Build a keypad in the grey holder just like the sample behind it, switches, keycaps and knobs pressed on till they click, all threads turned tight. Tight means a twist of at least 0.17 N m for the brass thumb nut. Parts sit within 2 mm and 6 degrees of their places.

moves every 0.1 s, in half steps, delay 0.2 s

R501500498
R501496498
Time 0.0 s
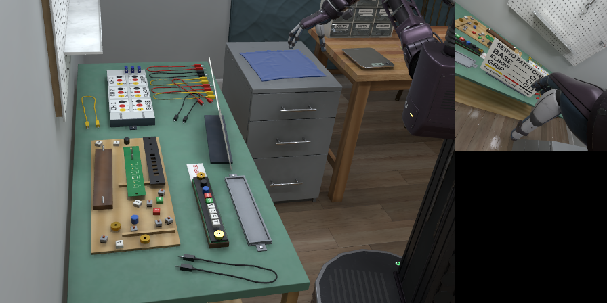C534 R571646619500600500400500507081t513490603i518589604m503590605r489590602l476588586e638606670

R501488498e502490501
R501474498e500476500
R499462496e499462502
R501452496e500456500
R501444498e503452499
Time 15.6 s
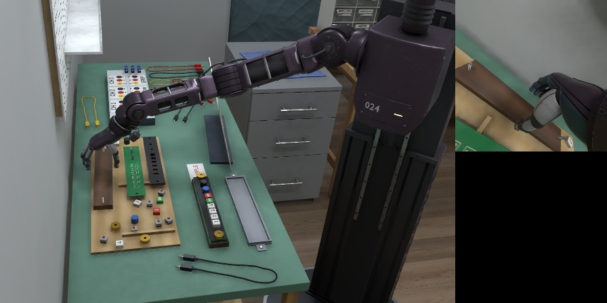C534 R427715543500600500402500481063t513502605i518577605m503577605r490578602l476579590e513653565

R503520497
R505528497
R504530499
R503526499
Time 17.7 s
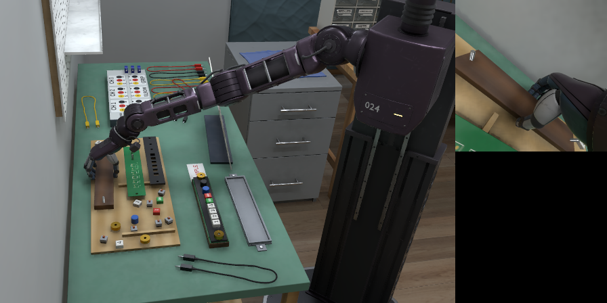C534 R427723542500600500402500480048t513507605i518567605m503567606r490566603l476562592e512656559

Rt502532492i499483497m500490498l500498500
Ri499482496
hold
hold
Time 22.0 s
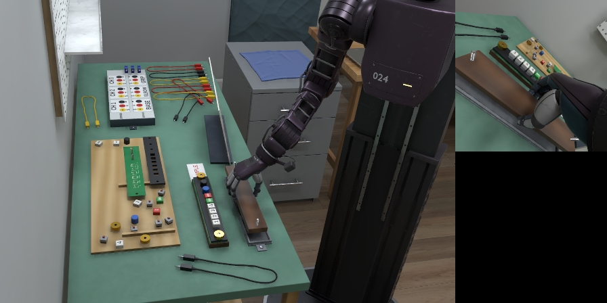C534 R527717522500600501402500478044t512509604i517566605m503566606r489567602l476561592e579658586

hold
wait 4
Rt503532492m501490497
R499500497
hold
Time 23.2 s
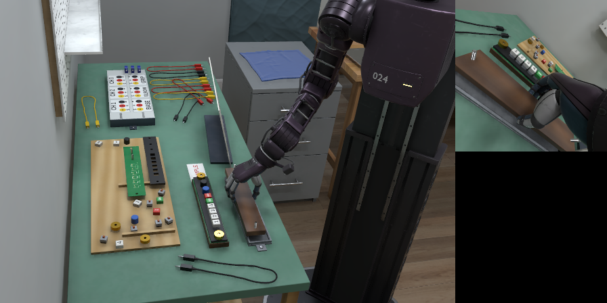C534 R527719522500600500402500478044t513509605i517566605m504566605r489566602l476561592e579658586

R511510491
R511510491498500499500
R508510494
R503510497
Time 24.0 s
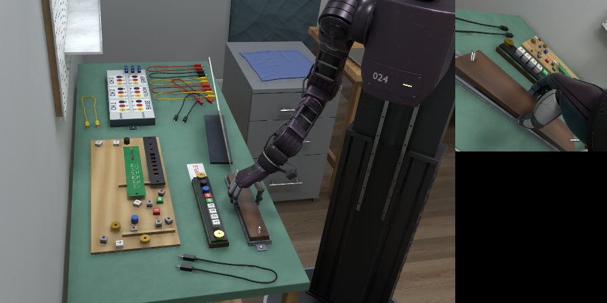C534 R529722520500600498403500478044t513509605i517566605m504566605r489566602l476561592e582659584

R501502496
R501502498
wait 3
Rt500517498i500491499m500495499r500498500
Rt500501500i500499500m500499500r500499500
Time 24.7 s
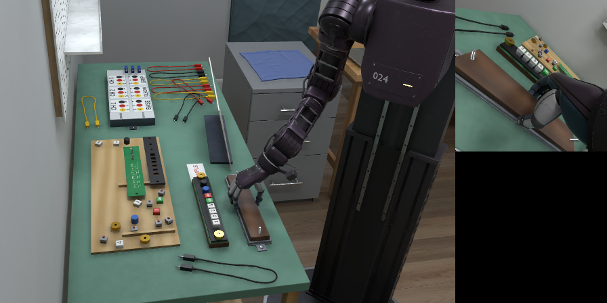C534 R529723520500600498403500478045t513509605i518566605m504566605r489566602l476561592e582659584

R501502498t500498500i500502500m500502500r500502500l500502500
Rt500496500i500504500m500504500r500504500l500505500
R501502498t500491499i500511500m500511500r500510500l500513500
Rt500490499i500512500m500515500r500511500l501515499
Rt500495500i500508500m500511500r500508500
Ri500502500m500503500l500506498
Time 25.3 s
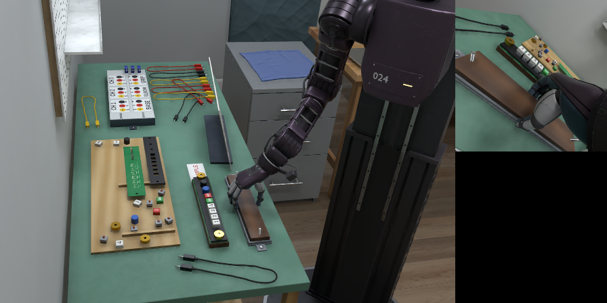C534 R529723520500600498403500478054t512504604i518571605m504570605r489571602l476567592e582659584

R501486498t500502501m500498500l500503499
R501462498
R501446498t500502500
R501442498
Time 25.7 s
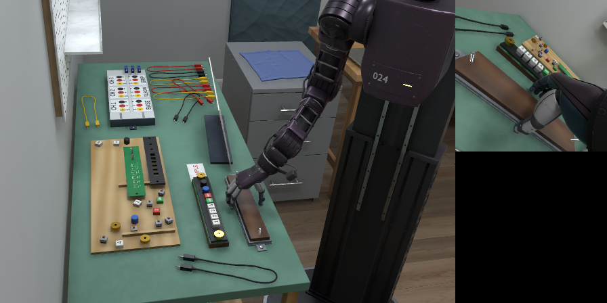C534 R529722520500600498402500478068t512499604i518578605m503579605r489579602l477579590e582659584

R501456498e489490513
R501478498
R501494498
hold
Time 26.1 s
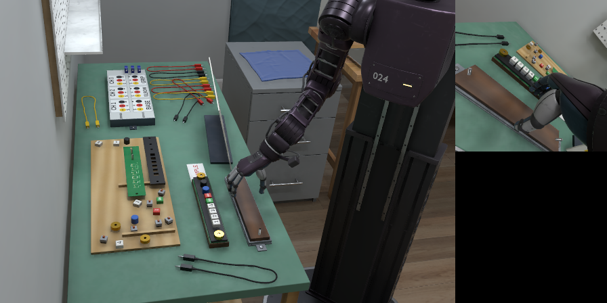C534 R529712520500600498402500478065t512501605i518578605m503578605r489579602l477580590e581657587

hold
Ri500501500m500499500
Rt500497500i499503500m500488498r500494499l500499501
Rt500493500i497507500m500468484r501475493l502483503
Rt501490499i496509499m501463468r502459474l505461493
Rt500492499i496507499m502472464r502462461l506454471
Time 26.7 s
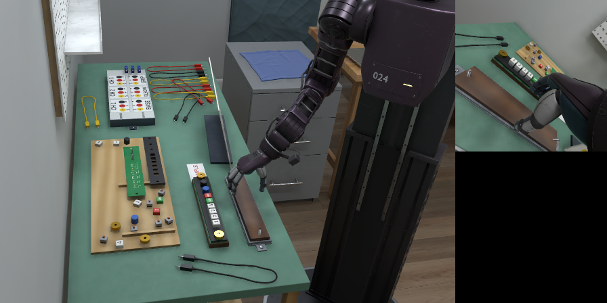C534 R529711520500600498402500478064t512500604i517579605m504576605r489578602l477579590e580657587

Ri498504499r502480462l503471459
Rr501495477l501492468
Rt500499500m500499494l500501487
Rl501500497
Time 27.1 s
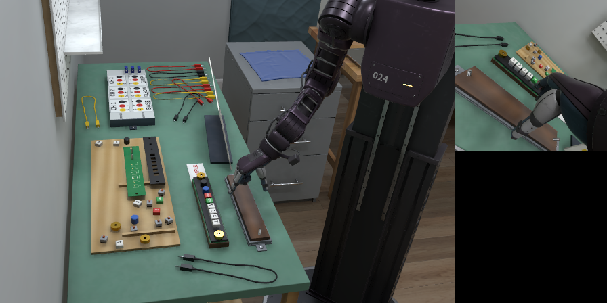C534 R529711520500600498402500478060t512490603i513588604m505538569r491534566l482531566e580657587

R493490502t500508501i499490499r500500498l500500497
R480474510t500512497i499485493r500500499
R458458526t500511495i500489495
R436448542i500496494
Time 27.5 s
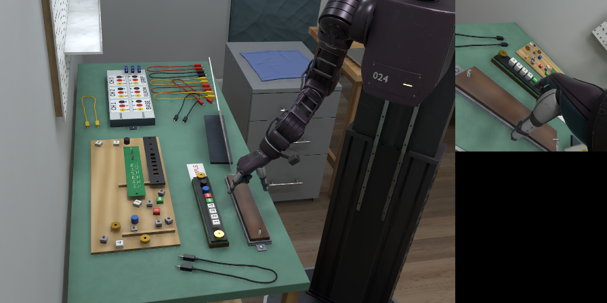C534 R528710520500600498402500478058t512491604i513587604m505537563r492534556l482532552e580657587

R419442553t500504494i500499497
R412442557498500499500t500506500i500494499m500500499r500500499e426442551
R406454553t500501498i500499499r500500499e429442544
R400470549t500500498r500500501e430446532
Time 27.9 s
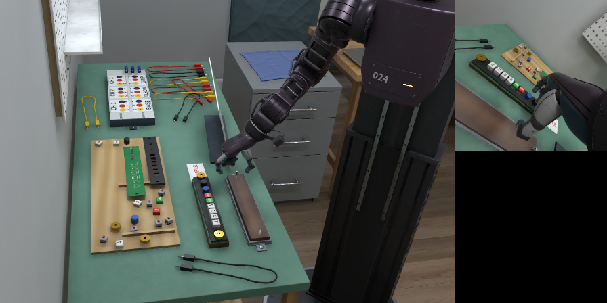C534 R516700528500600498402500478040t513503599i513574598m505537563r492534556l482533550e570651594

R394490545t500499497r500500501
R394510541
R393524538499500502500
R389532535497500501500
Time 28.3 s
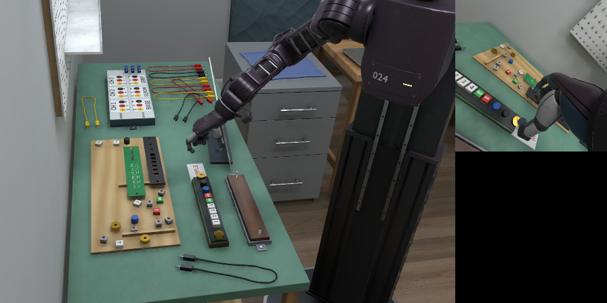C534 R496694539501600497403500478038t513505596i512573597m505537562r492534556l482533550e555640601

R392534534
R392536534e423480470
R394536534500500500500e418480462
R392540534e416482449
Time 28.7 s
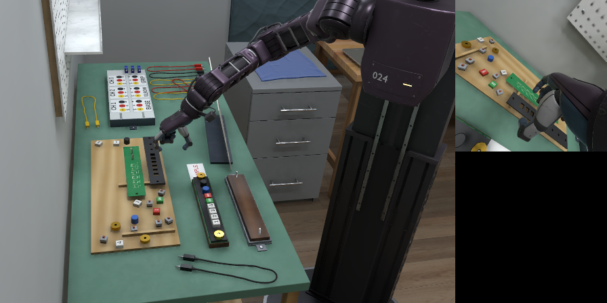C534 R473700546501600496403500478038t513505595i512573597m505537562r492534556l482533550e542636598

R408544531
R433550524
R461552515501502503500
R486544504
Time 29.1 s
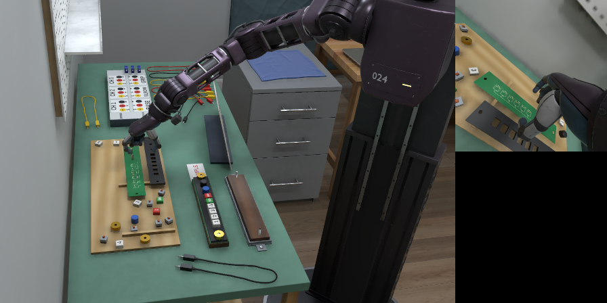C534 R452708552502600495403501478038t513505595i512573597m505537562r492534556l482533550e526633588

R503530499
R505514497
hold
hold
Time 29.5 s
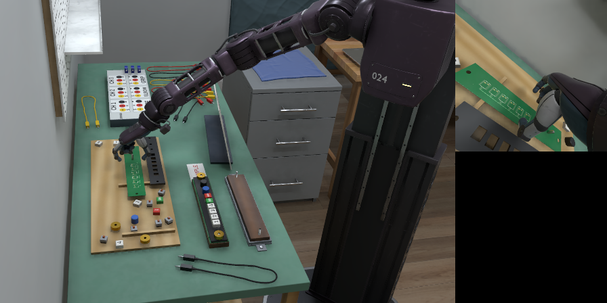C534 R446717554501600495402500478038t513505595i512573597m505537562r492534556l482533550e522637579

hold
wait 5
R504498499
hold
hold
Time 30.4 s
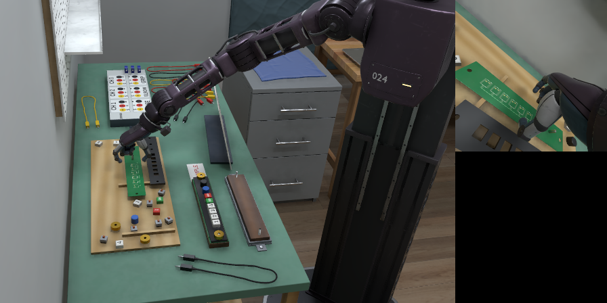C534 R446717554501600496402500478038t513505595i512573597m505537562r492534556l482533550e522638579

hold
R505510497
R505522497
R505532497
R503534499
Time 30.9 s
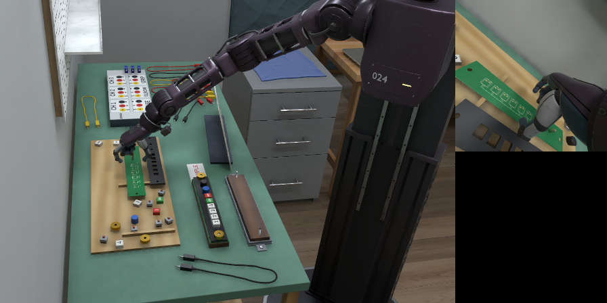C534 R447718555501600496402500478038t513505595i512573597m505537562r492534556l482533550e523638579

R503528499
R503518499
R505508497
R503502497
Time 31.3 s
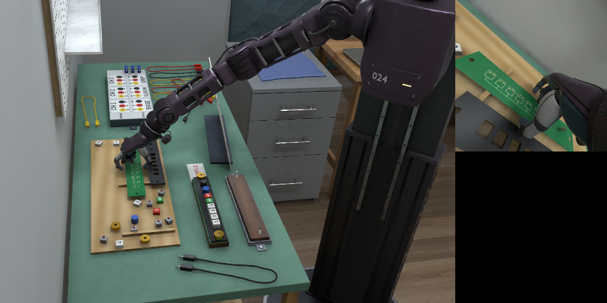C534 R447725555501600496402500478038t513505595i512573597m505537562r492534556l482533550e522642573

hold
R503500499i500501500
hold
hold
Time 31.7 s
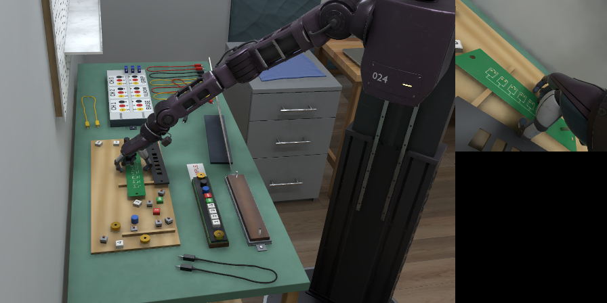C534 R447726554501600496402500478038t512505595i513573596m505537562r492534556l482533550e522643571

Rt500505496i500496495
Ri500495495
hold
R503498497500500500500t501505498i501496499
Ri501496500
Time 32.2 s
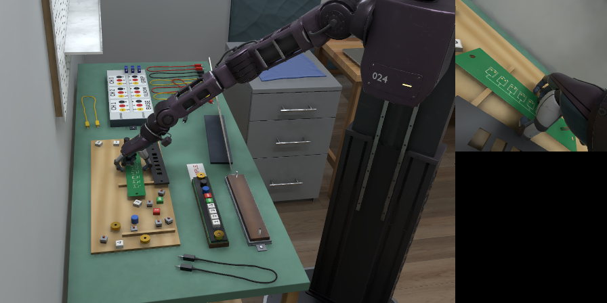C534 R447726555501600496402500478033t513508593i513570593m505537562r492534556l482533550e522643571

Ri501495500
Ri500499499
Rt500505499i500497499m500500499r500500498l501500499
Rm500500497l501500498
Rr500500497
R503498499m500500497l500500498
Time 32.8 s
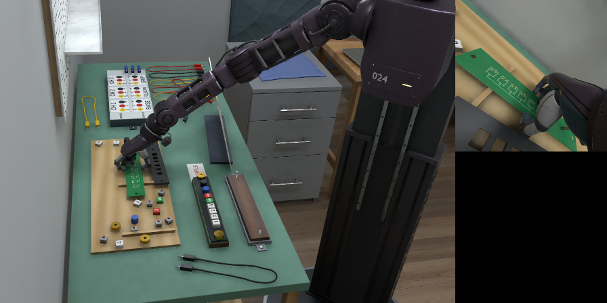C534 R447726554501600496402500478027t513512591i513567591m505537562r492534556l482533550e522643571

R503492499m500500497r500500498l500500498
R503486499t500503500r500500498
R501478498
R503480499
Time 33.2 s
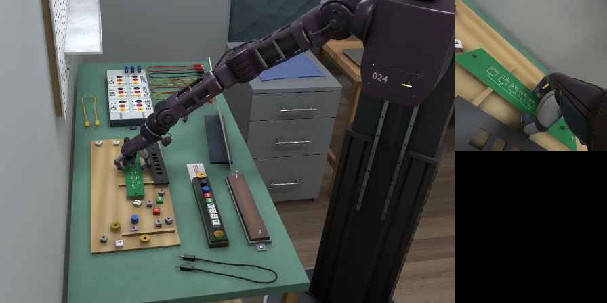C534 R447726555501600496402500478027t513513590i513567591m505537558r492534553l482533547e522643572

Ri501496499m500500499r500501498l500501499
hold
hold
R504470495
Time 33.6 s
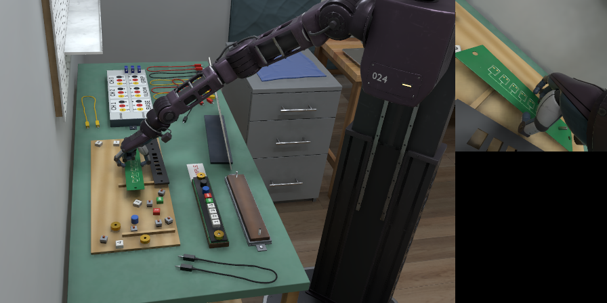C534 R447723555501600496402500478027t513513591i513567591m505537557r492534551l482533546e522641575

R510444489
R533428465
R557432437
R575454413503500499500
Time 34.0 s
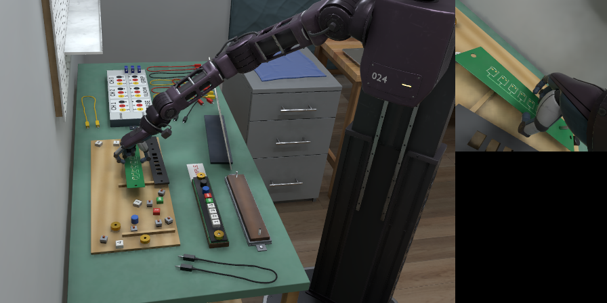C534 R447718554501600496402500478027t513513591i514567591m505537556r492534550l482534545e523637580

R585480404503500499500
R591496397502500501500
R595500403
R607500419
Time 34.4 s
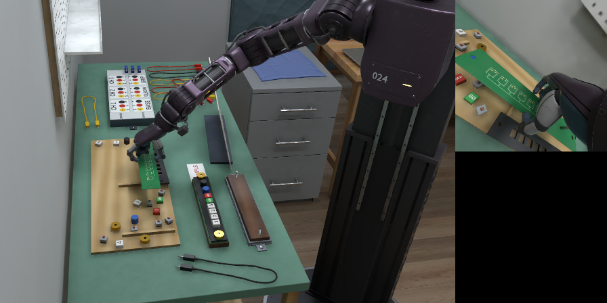C534 R461708539501600497402500478027t513513591i514567591m505537556r492534550l482534545e530638587

R618500444503498499500
R629502467
R635502481
R632502489502500501500e583518517
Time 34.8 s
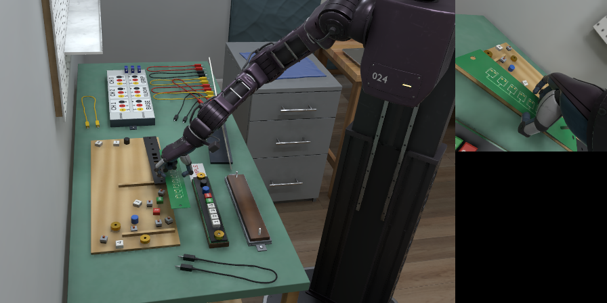C534 R482708523500600498402500478027t513513591i514567591m505537556r492534550l482534545e541649585

R630504490e582516512
R611514490e576514506
R587524493e563512500
R550530495
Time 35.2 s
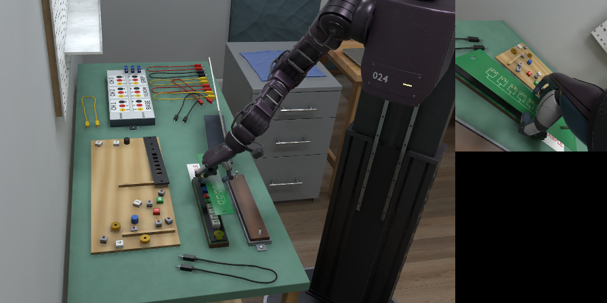C534 R509708521499600499402499478027t513513591i514567591m505537556r492534550l482534545e558654589

R520532496
R503522497
hold
hold
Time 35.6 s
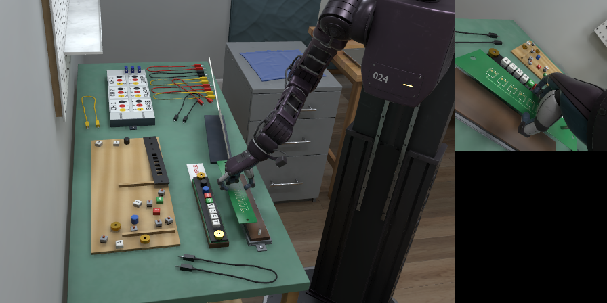C534 R521714521500600499402500478027t513512591i514567591m505537556r492534550l482534545e568656588

hold
hold
hold
hold
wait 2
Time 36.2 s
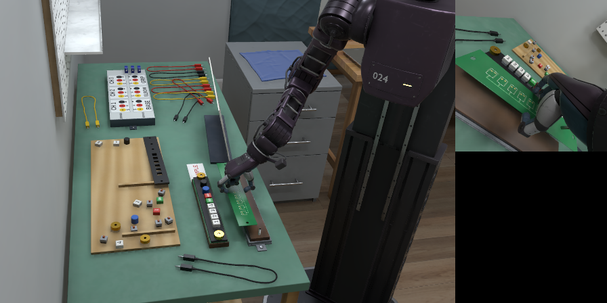C534 R521715521500600499402500478027t513512591i514567591m505537556r492534550l482534545e568656588

R498500499
hold
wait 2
R508500496502500501500
R518500496503500499500
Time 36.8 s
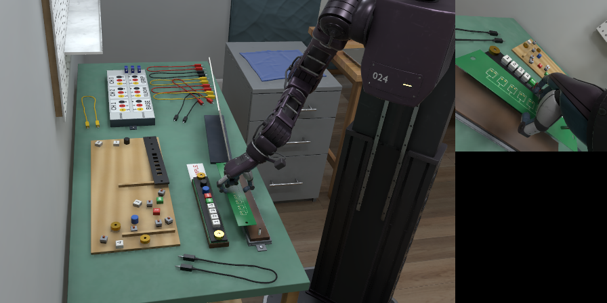C534 R521715521500600499402500478027t513512591i514567591m505537556r492534550l482534545e568656588

R529500495503502499500
R535500497505502497500
R533500496
R527504496
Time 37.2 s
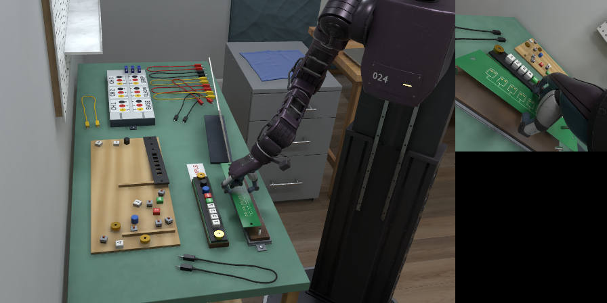C534 R525715520501600501402501479027t513512591i514567591m505537556r492534550l482534545e570657588

R516508497
R507510498
R503506499
hold
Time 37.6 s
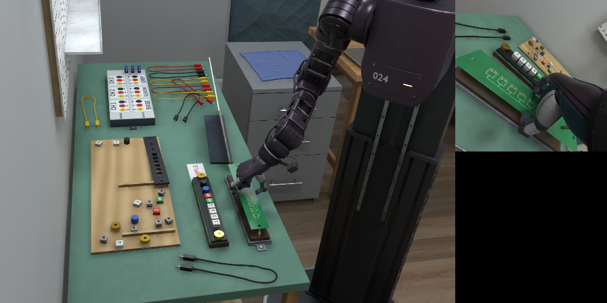C534 R529716520501600502402502479027t513512591i514567591m505537556r492534550l482534545e574657587

hold
hold
hold
hold
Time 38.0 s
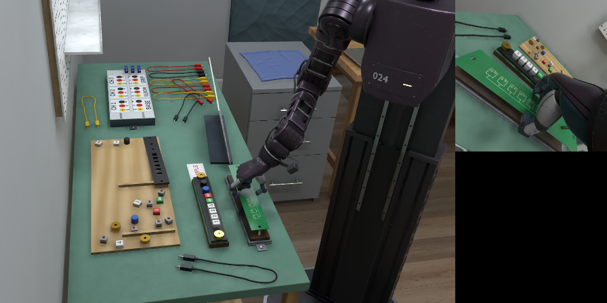C534 R529716520501600502402502479027t513512591i514567591m505537556r492534550l482534545e574657587

hold
R501502498502500501500
R501504498
R501506498
R501508498
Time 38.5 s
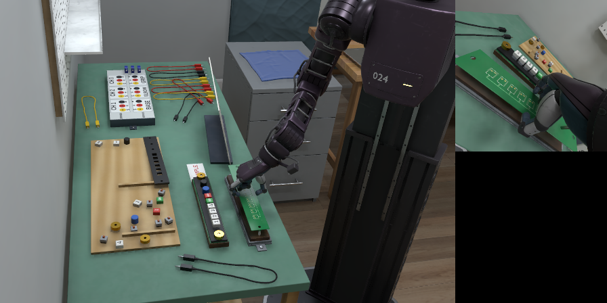C534 R529717520501600503402502479027t513512591i514567591m505537556r492534550l482534545e574657587

R501508498
hold
R501502496
R503504497500498500500
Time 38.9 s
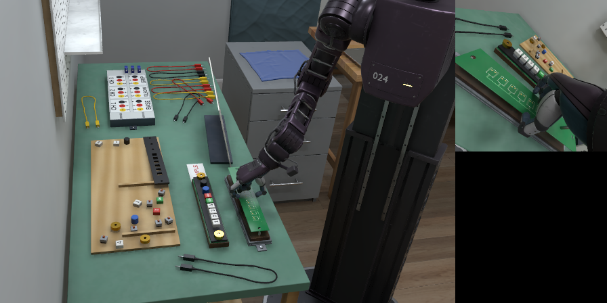C534 R529718520501600503402502479027t513512591i514567591m505537556r492534550l482534545e575658586

R503504499
R500502500
hold
hold
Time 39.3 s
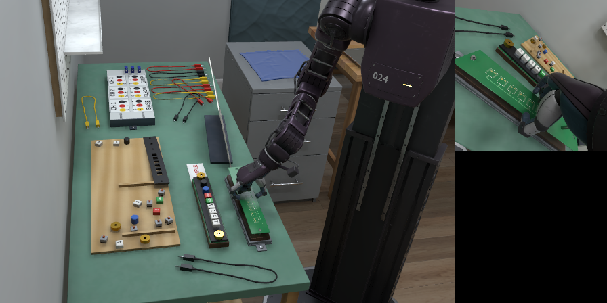C534 R530719520501600503403502478027t513512591i514567591m505537556r492534550l482534545e575658586

R501500498
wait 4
R501504498498502499500
R501506498496502501500
R501506498494502500500e496496505
R500506500
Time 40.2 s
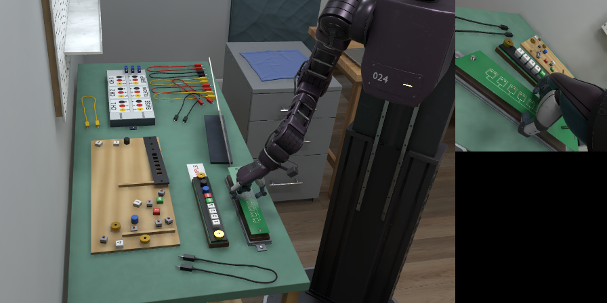C534 R529719520501600503402502478027t513512591i514567591m505537556r492534550l482534545e575658586

R498504499498500499500
R499502497498500499500
R501502498
R504502499498502499500
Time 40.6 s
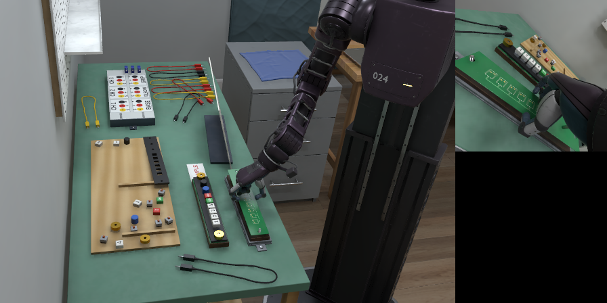C534 R529721520501600499402501479027t513512591i514567591m505537556r492534550l482534545e574657587

R503502499
hold
hold
hold
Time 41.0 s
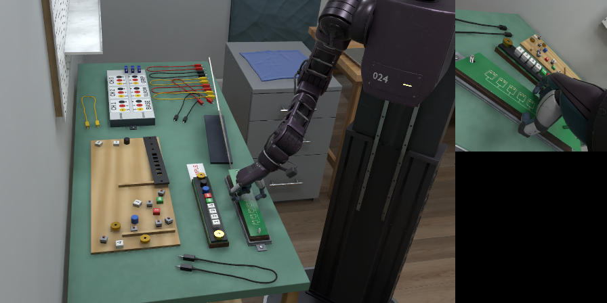C534 R529721520502600498402501480027t513512591i514567591m505537556r492534550l482534545e575657587

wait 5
R501498498500498500500
R501494498
R501496498
R499500497498500499500
R499504497
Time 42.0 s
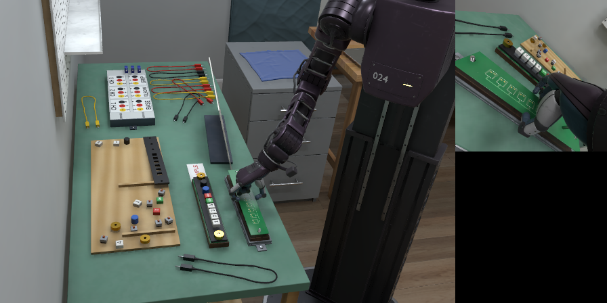C534 R529720520502600498402501479027t513512591i514567591m505537556r492534550l482534545e574657587

hold
R501502498
R503502499t501505499i500497500
R503504499498500499500
R501502498
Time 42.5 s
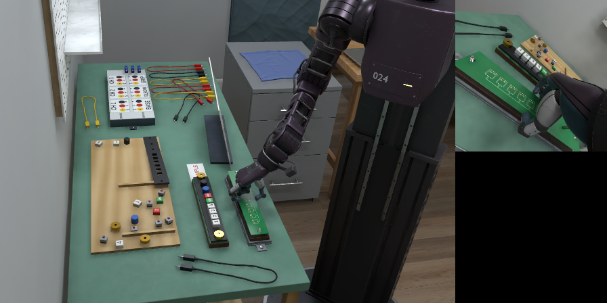C534 R529721520502600497402501479027t513512591i514567591m505537556r492534550l482534545e574657588

hold
hold
hold
hold
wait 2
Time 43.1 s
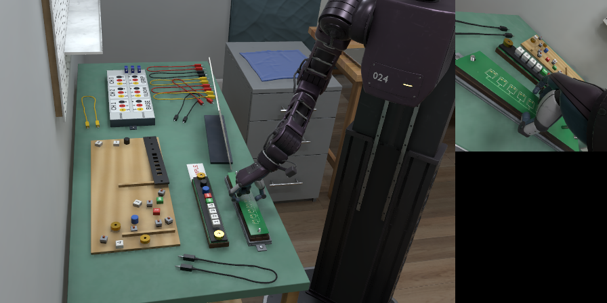C534 R529721520502600496402502479027t513513591i513567592m505537556r492534550l482534545e574657588

hold
R501504498499500502500
R501510498
R501512498499500502500
R501510498499500502500
R501506498499500502500
hold
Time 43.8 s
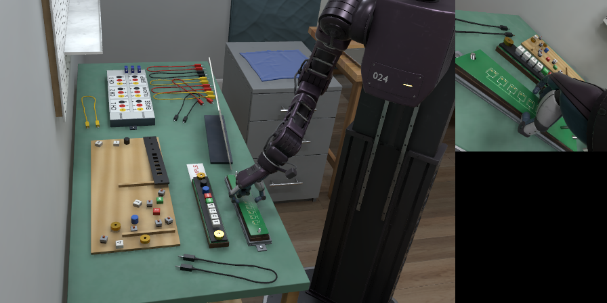C534 R529723520501600495402500478027t513513591i513567592m505537556r492534550l482534545e575657587

hold
Rt501503499i500497499
Rt500501500i500499500
Rt500499500i500501500
Rt499496501i500503501
Rt501494503i500506503
Rt500493505i500507505m500500503r500500502l500500501
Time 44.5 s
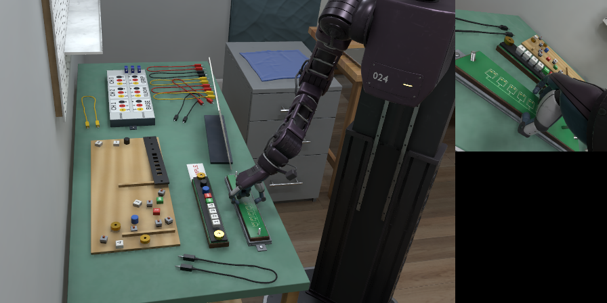C534 R529724520501600495402500478027t513512591i513567592m505537556r492534550l482534545e576657587

Rm500500505r500499504l500499502
Rt499497503i499502502m500500505l501498503
Rr500500503
Rm500500502r500500502l500500501
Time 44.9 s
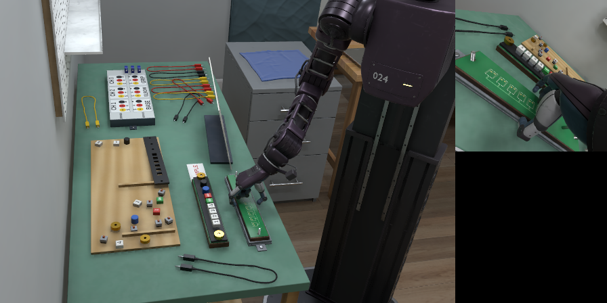C534 R529724520501600495402500478038t513505596i513575597m505537559r492534552l482533547e576657587

R501496498l500500501
R498474499
R495448503l500500501
R476422515
R455408529e447458546
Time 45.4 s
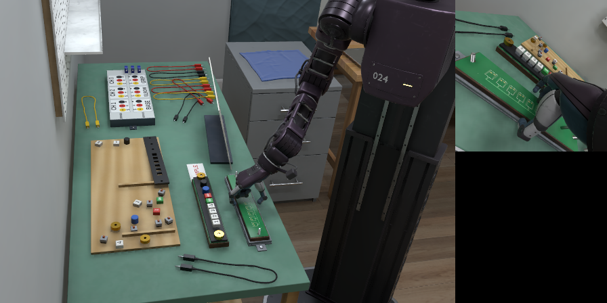C534 R529722520501600495402500478039t513504597i512575597m505537562r492533555l482532549e576657588

R429418544e426444551
R410436556501500498500
R401452562l500500501
R401456564503500499500
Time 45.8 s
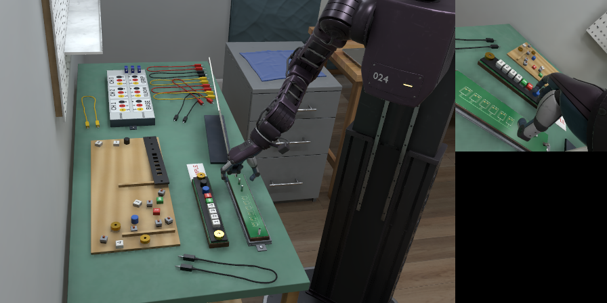C534 R520705526501600495402500478039t513504597i512575597m505537562r492534555l482532549e566649596

R398458565
R398466565e460446520
R400488568e486486504
R401510575503500499500e492506493
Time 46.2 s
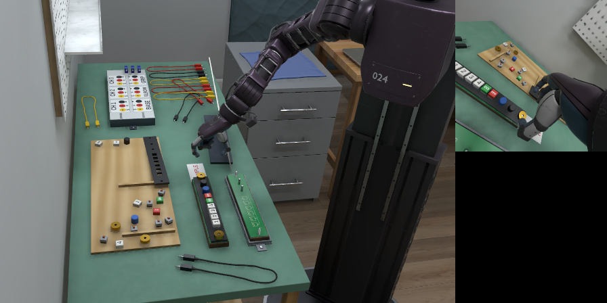C534 R500696539502600496402501478039t513504597i512575597m505537562r492534555l482532550e552634604

R407532577
R410546575
R412556574501500498500
R416560569
